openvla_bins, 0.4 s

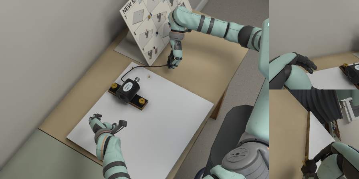R 153 -110 1643, -36 60 71, 23 80 -56, 13, tips 13 22 104, 13 57 105, 5 38 53. L -100 113 1372, 34 -11 93, 88 39 -28, 50, tips 13 -8 104, 18 -70 105, 4 -71 105. Base. Camera 1336, 0 -58 -82

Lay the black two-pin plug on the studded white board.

127 121 100 128 136 140 0 128 128 128 128 128 128 128 128 128 128 128 128 128 128 128 160 128 128 128 128 128 128 128 128 128 128 128 128
